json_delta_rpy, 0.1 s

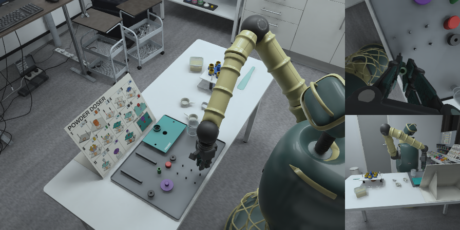R 436 143 73, 0 0 -100, 82 -57 0, 13. Base. Camera 160 798 1185, 37 -55 -75, -84 -55 -1

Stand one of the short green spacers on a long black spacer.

{"arm": {"position": {"x": 7.5, "y": -15.4, "z": 5.2}, "grip": 0.03}}
